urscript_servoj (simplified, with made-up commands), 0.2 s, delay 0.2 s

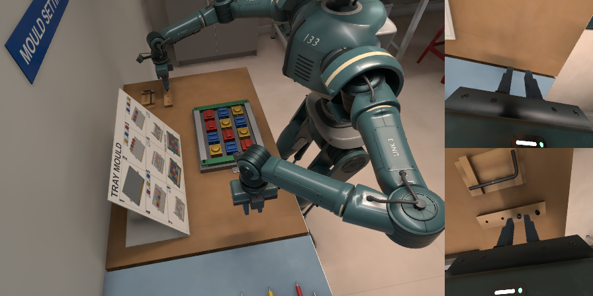R joints 72 44 -82 61 -99 79 16, 564 -366 47, 0 0 -100, 1 -100 0, 22. L joints 68 83 -79 127 -99 83 -45, 329 340 118, 0 0 -100, -100 -1 0, 26. Torso joints 429. Base. Camera 426 718 832, -5 -65 -76, -99 15 -6
right: servoj([1.2577, 0.7691, -1.4387, 1.0570, -1.7259, 1.3835, 0.2752])
right: rq_move(203)
left: servoj([1.1863, 1.4499, -1.3774, 2.2233, -1.7226, 1.4530, -0.7819])
left: rq_move(195)
set_torso([0.429])
set_base([0.000, 0.000, 0.0000])

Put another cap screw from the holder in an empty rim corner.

right: servoj([1.2328, 0.7500, -1.4422, 1.0209, -1.7303, 1.3522, 0.2608])
